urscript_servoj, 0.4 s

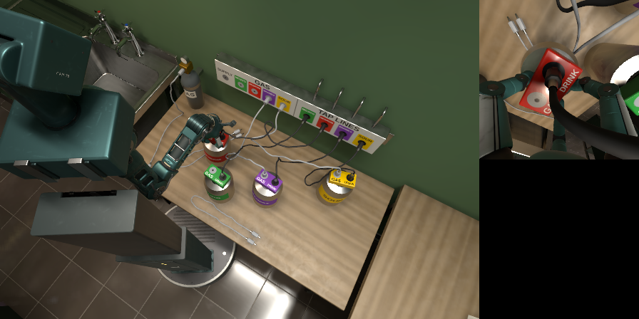R joints 44 -7 124 12 -79 163, 317 -201 209, -1 0 -100, -90 43 1, 52, tips 0 -53 152, 22 13 148, -20 12 149. Torso joints 822. Base. Camera -261 -323 1293, 41 1 -91, -3 -100 -2
servoj([0.7709, -0.1160, 2.1574, 0.2076, -1.3822, 2.8431])
rq_move(166)
set_thumb([0.000, -0.053, 0.152])
set_index([0.022, 0.013, 0.148])
set_middle([-0.020, 0.012, 0.149])
set_torso([0.822])
set_base([0.000, 0.000, 0.0000])

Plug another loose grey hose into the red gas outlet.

servoj([0.8613, -0.0343, 2.1470, 0.2697, -1.4620, 2.7796])
rq_move(199)
set_thumb([0.000, -0.002, 0.133])
set_index([-0.005, -0.002, 0.131])
set_middle([0.015, -0.008, 0.120])
set_torso([0.823])
set_base([0.000, 0.000, 0.0004])
